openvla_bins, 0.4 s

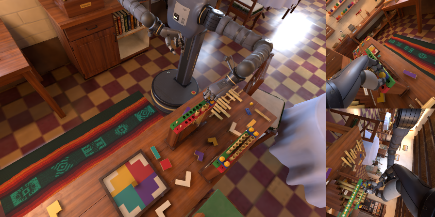R 80 -302 916, 33 94 -4, 92 -31 25, 14, tips 15 27 124, 15 67 125, 6 43 74, -10 40 66, -21 39 60. L 242 -58 903, -12 51 85, 90 -31 31, 11, tips 15 -35 124, 24 -62 125, 6 -59 125, -10 -43 56, -22 -42 51. Base. Camera 1730, 8 -53 -84

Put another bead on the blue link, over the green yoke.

128 128 128 128 128 128 37 128 128 128 128 128 128 128 128 128 128 128 128 128 128 128 128 129 130 128 128 128 34 127 136 130 129 122 129 128 123 129 128 128 128 128 128 128 128 128 128
